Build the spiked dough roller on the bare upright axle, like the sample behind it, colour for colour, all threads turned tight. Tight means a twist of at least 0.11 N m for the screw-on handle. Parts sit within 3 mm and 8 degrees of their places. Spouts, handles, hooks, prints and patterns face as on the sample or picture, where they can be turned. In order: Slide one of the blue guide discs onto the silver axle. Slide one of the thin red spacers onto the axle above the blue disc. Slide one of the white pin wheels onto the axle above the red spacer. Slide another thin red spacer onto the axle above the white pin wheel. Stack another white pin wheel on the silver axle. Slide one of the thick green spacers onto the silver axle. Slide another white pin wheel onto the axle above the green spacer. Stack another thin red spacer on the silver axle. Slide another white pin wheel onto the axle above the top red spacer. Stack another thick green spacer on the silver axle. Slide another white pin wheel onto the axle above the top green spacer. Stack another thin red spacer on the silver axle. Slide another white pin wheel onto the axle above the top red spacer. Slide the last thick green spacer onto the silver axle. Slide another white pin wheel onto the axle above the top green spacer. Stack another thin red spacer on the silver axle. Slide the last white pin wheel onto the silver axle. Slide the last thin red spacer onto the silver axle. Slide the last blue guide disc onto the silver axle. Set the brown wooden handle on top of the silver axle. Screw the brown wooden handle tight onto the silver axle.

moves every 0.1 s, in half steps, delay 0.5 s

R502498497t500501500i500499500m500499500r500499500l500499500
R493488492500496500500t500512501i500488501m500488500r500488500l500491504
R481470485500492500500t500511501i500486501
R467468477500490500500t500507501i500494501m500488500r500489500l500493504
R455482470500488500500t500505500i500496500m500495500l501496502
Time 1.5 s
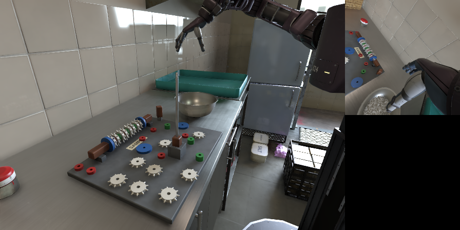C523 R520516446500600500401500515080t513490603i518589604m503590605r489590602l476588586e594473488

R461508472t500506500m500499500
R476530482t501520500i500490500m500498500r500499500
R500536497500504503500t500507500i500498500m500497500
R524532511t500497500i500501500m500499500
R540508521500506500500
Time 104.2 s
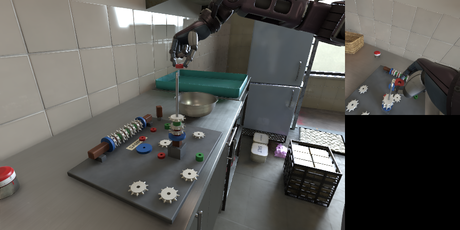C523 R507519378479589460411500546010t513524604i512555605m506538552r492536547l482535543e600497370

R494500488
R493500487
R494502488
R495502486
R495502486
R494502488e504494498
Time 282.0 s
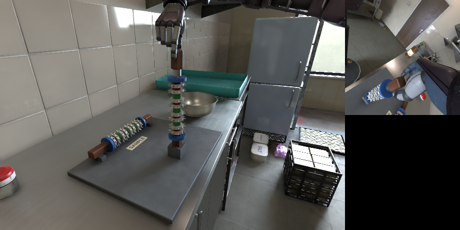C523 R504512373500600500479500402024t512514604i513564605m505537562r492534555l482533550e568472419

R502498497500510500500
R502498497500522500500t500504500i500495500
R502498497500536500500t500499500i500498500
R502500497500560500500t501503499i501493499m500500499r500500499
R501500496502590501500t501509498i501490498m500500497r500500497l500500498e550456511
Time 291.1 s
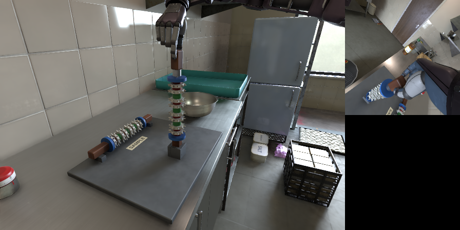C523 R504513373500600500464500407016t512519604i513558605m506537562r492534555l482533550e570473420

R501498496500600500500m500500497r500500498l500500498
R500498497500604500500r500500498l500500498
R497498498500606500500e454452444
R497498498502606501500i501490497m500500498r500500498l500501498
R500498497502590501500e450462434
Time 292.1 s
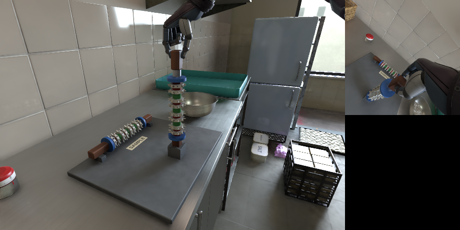C523 R504513373500600500416500554010t512523604i513555605m506537556r492534550l482534545e571446407

hold
R498498496500492500500i501491498m500501499r500501499l500500499
R498498496500480500500t501504499i501496499
R500498497500446500500t500499500i500501500m500500501r500499500l500500501
R502498497500410500500t499497500i500502500m500499501r500499501l500500501e551530568
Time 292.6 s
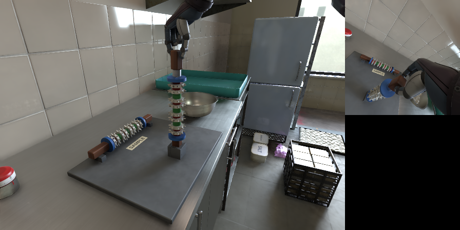C523 R505513373500600500431500573010t512523604i513555605m506537553r492535548l482535544e567441398

R504498498500390500500t499495500i500504500
R504500498500386500500t499493500i500507500m500499503r500500502l501499502
R500500497500394500500t500493500i500507500m500500505r500499503
R498498496500400500500t500494501i500506500m499499506r500499503l500499502
R498498496500404500500t500498501i500502500m499500505r500500505l500498503
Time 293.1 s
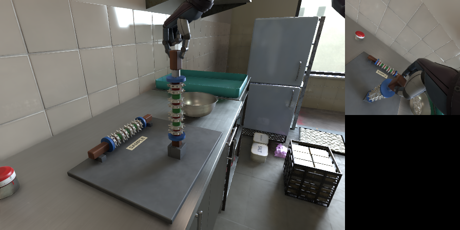C523 R504513373500600500415500553012t513522604i513557605m506538553r492535547l482535543e569442402

R500500497499404502500t500501500m500500504
R500500500500402500500i500499500l501499502
R501500498500396500500i500499500r500500502l501500501
R501500496500396500500i500499500l500500501
R499500494499416502500e448528480
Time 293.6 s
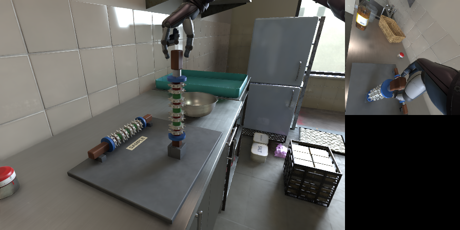C523 R505513373501600501408501462025t512513604i513565605m505536559r492533551l482533546e580455418

R499500494500442500500
R502498497500472500500l500501501
hold
hold
R502500497502500501500
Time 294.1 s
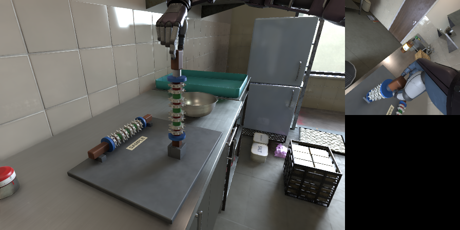C523 R504513373500600500470500404023t512515604i513564605m506536562r492534555l482532549e571471420

hold
hold
R500498497500506500500t500504500i500495500
R500498497500514500500
R502500497500528500500t500504500i500495500
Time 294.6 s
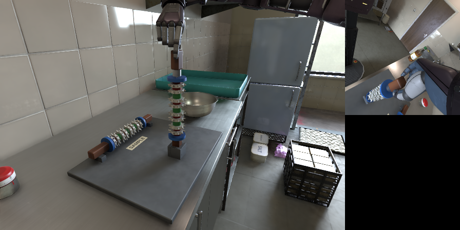C523 R505513373500600500488500401023t512515604i513564605m506536562r492534555l482533550e566473418

R502500497500544500500t500503500i500495500
R502498497500574500500t500503500i500495500e548470517
R502498497502598501500t500503500
R502498497502604501500t500503500
R502498494499598502500t500499500e535420481
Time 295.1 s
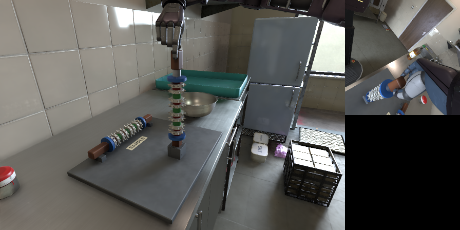C523 R504513373500600500482500402018t512518604i513560605m506536562r492534555l482533550e567473418

R499498494497594500500t501504499i501494498
R501498496498594499500t501509498i501490497m500500498r500500498l500500498e502438468
R500498497500596500500t502512498i502488497m500500497l501500498e484466472
R498498499502604501500t501512497i501490497r500500497
R498498499502610501500i501489497m500500497l501501498
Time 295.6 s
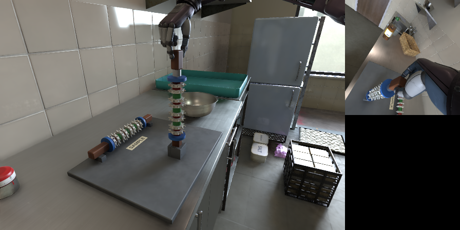C523 R505513373500600501421501439013t512521604i513556605m506536562r492534555l482533550e578464421

R498498496500614500500i501489497r500500498e442450422
R498498496499610502500m500500497r500500498l500500498e442452412
R499498494502588501500r500500498l500500498e453460420
R501498496502560501500e470468434
R501498498500530500500m500500497r499500498l500500498
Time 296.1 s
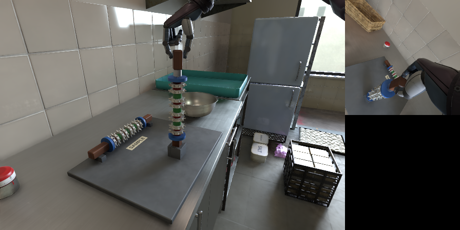C523 R505513373501600500402501521011t512522604i513554605m506536559r492534553l483533548e577449413

R503498500500510500500
Rr500501498l500501498
hold
Rm500501499
Rr500501499
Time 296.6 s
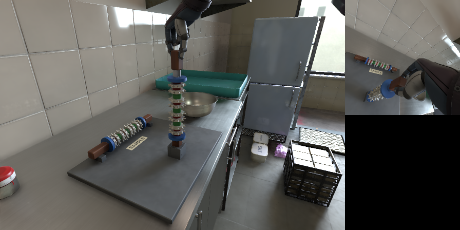C523 R504513373500600500443500582011t512522604i513554605m506537556r492534550l482534545e565438394

R501498496500496500500t501505499i501495499
R501498496500490500500t500499500i500501500m500499501r500499500
R501498496500460500500t500497500i500502500r500499501
R501498496500420500500t500496500i500504500
R501500498500394500500t500493500i500508500m500500503r500500502l500499502e558546595
R503500500500386500500t500495500m500500505l500499504
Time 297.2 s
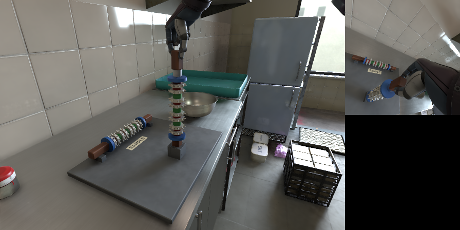C523 R504513373500600500444500583011t512522604i513555605m506537553r492535548l482535543e564438392

R503500500500388500500m499500505r500500504l500499504
R500500497500394500500m499500505
R498498496500404500500
R498498496500406500500m500500503r500500502l500500501
R500500497500406500500l500500501
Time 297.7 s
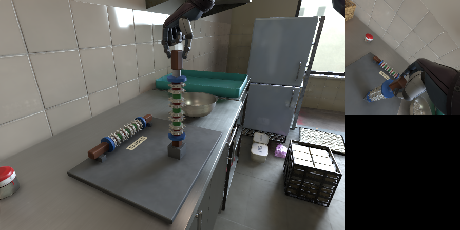C523 R504513373500600500408500539020t513516604i512561605m506536555r492534549l482534544e572442404

R500500500500400500500l500500501
R500500500500392500500r499500502l500500501
R500500497499402502500l500500501
R499500494499428502500l500500501
R502500494500460500500
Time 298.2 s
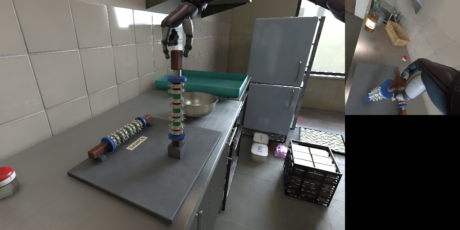C523 R505513373501600501413501451023t512514604i512564605m505536562r492534553l482533548e580457419

R504498495500482500500e488498493
Rl501500501
hold
hold
R500500497
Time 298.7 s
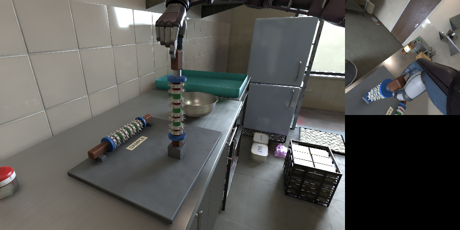C523 R504513373500600500471500404023t512514604i512564605m505536562r491534555l482533549e571472420

R500500497500502500500t500508501i500495500
R502500497500508500500t500510501
R502500497500516500500t500504500i500495500
R502498497502530501500t500505500i500495500
R501498496503550500500t500501500i500496500
R501498496501578498500t501506499i501495499e544460509
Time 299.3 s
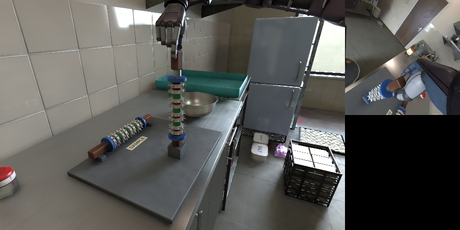C523 R504513373500600500475500403023t512514604i512564605m505536562r491534556l482533550e569472419

R502498497500596500500t501510497i501492498m500500498r500500497l500500498
R502498497499600502500t501513496i501490497m500500497
R502498494499598502500t501511497
R502498494500596500500t501511497i501489497m500500497r500500498l501500498
R500498497500596500500m500500497r500500498e486454469
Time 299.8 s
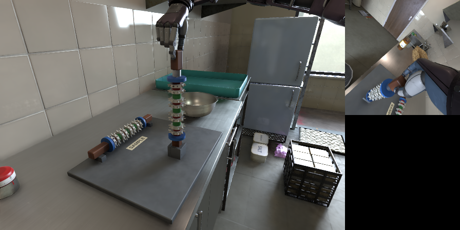C523 R504513373501600501448501414013t512521605i513558606m505536562r491534556l482533550e573470421

R497498498500600500500t502511497r500500498l501500498
R497498498500604500500m500500497r500500498l500500498
R498498496502608501500e445452427
R501498496502610501500m500500497r500500498l500500498e441446409
R501496496502598501500e452446402
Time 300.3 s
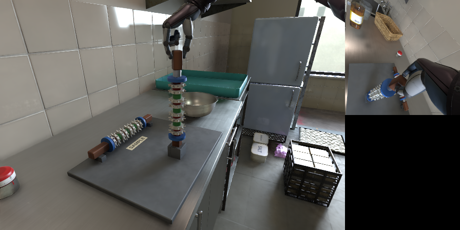C523 R505513373501600500401501484009t512524604i513556605m505536559r491534552l482533547e580454417

R500496497500572500500e467458416
R501498498500544500500m500501499r500501498l500501499
R501498498500520500500
hold
hold
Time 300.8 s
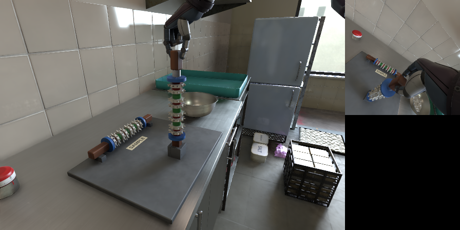C523 R505513373500600500428500569009t512524604i513556605m505536554r492534550l482533545e568442402

hold
hold
hold
R502496497
hold
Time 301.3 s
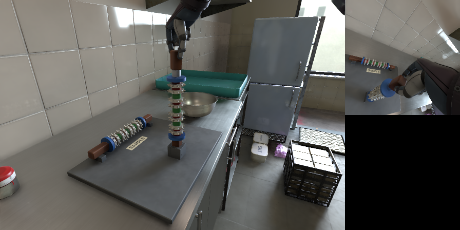C523 R504513373500600500450500587010t512524604i513556605m505537553r492534548l482534543e563437390

hold
R501496496500498500500r500501500
R501496496500492500500t501505499i501495499
R501498496502480501500t500499500i500501500r500499500
R501498498500446500500t500498500i500502500r500499500
R502498497500408500500t500496500i500504500e548532585
R503498500500388500500t500492500i500507500m500499503r500500502l500500501
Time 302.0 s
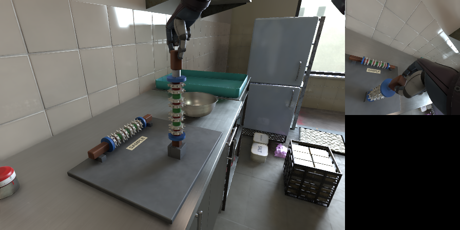C523 R505513373500600500450500586010t512524604i512556605m505537553r492534548l482534543e564437390

R503500500500386500500t499491500i500507500m500500505r500500503l501498502
R501500498500392500500t499493500i500506500m500499506r500499503l500499504
R499500494500398500500t500498500i500501500m500500505r500500505l500499503
R499500494500402500500i500499500m500500504r500500504l500500502e521576554
R500500497500404500500m500500503l500500501
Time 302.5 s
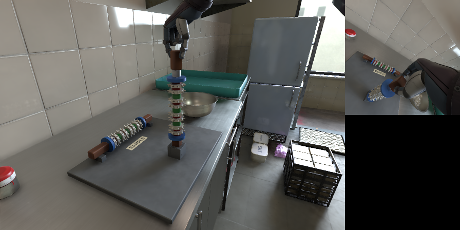C523 R504513373500600500421500562014t513521604i512559605m505537553r492534548l482534543e569440400

R500500500500402500500r500500502l501500501
R500500500500396500500i500499500m500500501l500500501
R500500497500396500500l500500501
R499500494497414500500l500500501
R499500494499442502500l500500501
